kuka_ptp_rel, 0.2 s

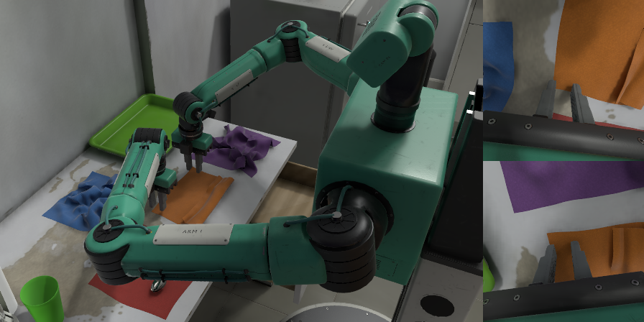R joints 90 37 -106 98 -92 74 -28, 590 -177 777, -1 0 -100, -100 1 1, 22. L joints 77 17 -89 86 78 -87 -21, 604 7 777, 0 0 -100, -100 0 0, 22. Torso joints 537. Base. Camera 14 796 1692, 31 -72 -62, -91 -40 1

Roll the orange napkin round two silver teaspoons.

R: PTP_REL {A1 -0.68, A2 -0.30, A3 -0.19, A4 -0.65, A5 -0.46, A6 -0.56, A7 -0.18}
L: PTP_REL {A1 -0.56, A2 -0.25, A3 -0.19, A4 -0.84, A5 -0.26, A6 0.41, A7 -0.48}
